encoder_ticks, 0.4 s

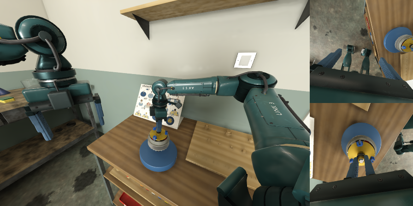R joints 120 53 -118 102 -73 83 157, 460 -271 183, 1 2 -100, -92 39 0, 18. L joints 123 17 -93 87 -59 98 -109, 416 23 332, 0 0 -100, 0 -100 0, 110. Torso joints 311. Base. Head -30 25. Camera 109 -46 512, 79 -45 -42, -50 -87 0
3415,2652,706,3206,1219,2987,3829,18,3445,2237,986,3035,1378,3161,812,110,311,0,0,2048,1706,2332

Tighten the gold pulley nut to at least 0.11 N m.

3415,2653,707,3207,1218,2988,3829,33,3446,2237,986,3035,1379,3161,812,110,311,0,0,2048,1707,2332
